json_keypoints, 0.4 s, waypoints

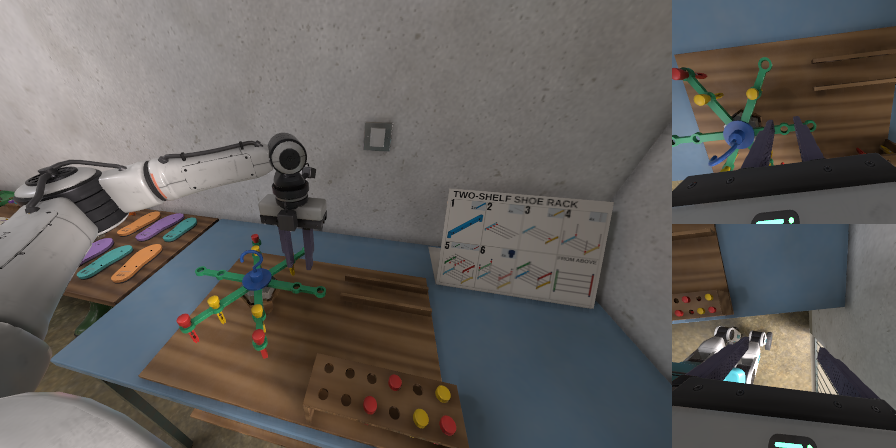R 310 -320 320, 0 0 -100, 0 -100 0, 128. L 469 294 180, 1 0 -100, 27 -96 0, 36. Base. Camera 150 40 551, 75 37 -55, 44 -90 0
{"right": {"points": [309.8, -319.9, 439.9, 309.8, -245.9, 319.9, 309.7, -393.9, 319.9]}, "left": {"points": [467.9, 294.0, 299.6, 476.3, 267.4, 179.6, 461.0, 321.3, 179.7]}, "base": [0.0, 0.0, 0.000]}

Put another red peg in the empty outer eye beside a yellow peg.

{"right": {"points": [309.9, -320.2, 440.0, 309.9, -246.1, 320.1, 309.9, -394.1, 320.0]}, "left": {"points": [384.6, 169.8, 285.0, 380.7, 142.3, 164.9, 388.0, 197.8, 165.0]}, "base": [0.1, 0.0, 0.000]}
